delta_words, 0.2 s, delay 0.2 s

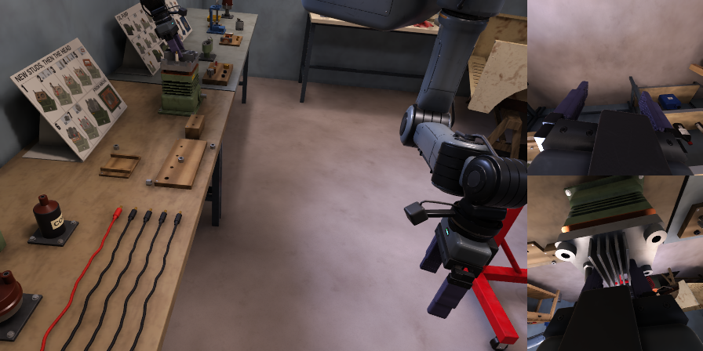R -291 451 1462, 43 91 -2, 5 0 100, 48. L 325 480 407, -11 99 -6, -26 -9 -96, 94. Base. Camera 673, 5 57 82, 100 -8 0

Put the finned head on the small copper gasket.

R left 2 down 7 away 1 tipaway 0 close 10 L left 1 away 1 tipaway 0 B500500500
